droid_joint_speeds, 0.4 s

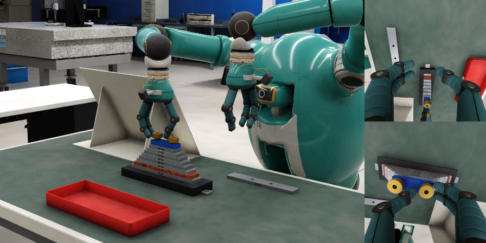R joints 112 42 -80 80 -78 89 -51, 537 -57 138, 0 0 -100, 38 -92 -1, 33, tips 0 -26 145, 12 24 147, -12 25 147. L joints 137 69 -109 103 -61 77 62, 475 192 201, 1 -1 -100, 98 18 1, 42, tips 0 30 146, 12 -29 147, -12 -29 147. Torso joints 447. Base. Camera 1454 1155 499, -62 -75 -21, -77 64 1

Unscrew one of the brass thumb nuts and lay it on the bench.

[0.09, 0.00, -0.18, -0.03, 0.11, -0.10, 2.16, 0.74, 0.000, 0.000, 0.000, 0.000, 0.000, 0.000, 0.000, 0.000, 0.000, -0.01, -0.01, 0.00, 0.00, 0.00, -0.01, 0.00, 0.67, 0.000, 0.000, 0.000, 0.000, 0.000, 0.000, 0.000, 0.000, 0.000, 0.002, 0.000, 0.000, 0.000]
